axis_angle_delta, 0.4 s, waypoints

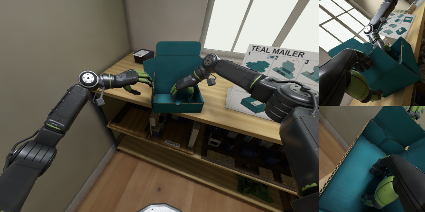R 595 -140 877, 1 0 -100, 10 99 0, 53, tips 15 13 124, 21 82 125, 4 81 125, -13 83 121, -28 85 109. L 580 50 963, 34 -59 -73, -3 77 -63, 59, tips 15 -10 124, 21 -83 125, 4 -85 125, -13 -85 122, -28 -87 109. Base. Camera 101 -2 1311, 72 -3 -69, -4 -100 0

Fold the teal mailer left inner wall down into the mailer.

right position: -0.2 -0.3 -1.7; rotation: -0.05 0.98 0.22 0.4; gripper: 5.4; thumb: 0.0 0.0 0.0; index: 0.0 0.0 0.0; middle: 0.0 0.0 0.0; ring: 0.0 0.0 0.0; little: 0.0 -0.1 0.0
left position: 1.2 -4.1 -2.2; rotation: 0.10 -0.83 0.54 9.5; gripper: 6.5; thumb: 0.0 0.3 0.0; index: 0.0 -0.6 0.0; middle: 0.0 -0.2 0.0; ring: 0.0 -0.2 0.0; little: 0.1 -0.1 0.0
base: 0.0 0.0 0.0
